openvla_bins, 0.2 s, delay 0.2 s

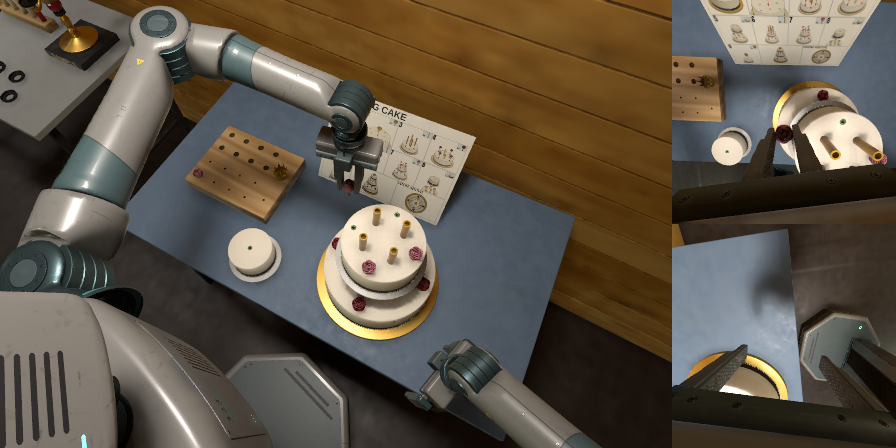R 215 341 900, -7 35 93, -69 66 -30, 128. L 31 -90 923, 3 44 90, 95 27 -16, 30. Base. Camera 1116, -3 -44 -90

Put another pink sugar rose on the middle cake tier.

128 128 128 128 128 128 255 160 137 113 127 134 138 52 128 128 128
